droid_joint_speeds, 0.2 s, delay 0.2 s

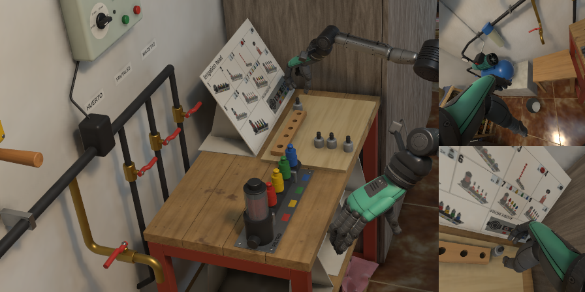R joints 23 48 15 60 31 -59 11, 483 -691 857, 2 0 -100, 75 -66 1, 38, tips 15 21 125, 24 73 125, 6 73 125, -10 40 66, -22 39 60. L joints 54 86 -36 132 67 -80 55, 428 305 1075, 0 0 -100, -99 -17 0, 96, tips 15 12 123, 21 -106 124, 4 -106 125, -13 -107 122, -28 -104 102. Torso joints 285. Base. Camera 594 1346 1970, 7 -84 -54, -99 -1 -11

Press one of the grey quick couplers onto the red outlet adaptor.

[0.00, 0.00, 0.00, -0.01, 0.00, 0.01, 0.00, 0.61, 0.000, 0.000, 0.000, 0.000, 0.000, 0.000, 0.000, 0.000, 0.000, 0.000, 0.000, 0.000, 0.000, 0.000, 0.000, 0.00, 0.00, 0.00, 0.00, 0.00, 0.00, 0.00, 0.00, 0.000, 0.000, 0.000, 0.000, 0.000, 0.000, 0.000, 0.000, 0.000, 0.000, 0.000, 0.000, 0.000, 0.000, 0.000, 0.000, 0.000, 0.000, 0.00]
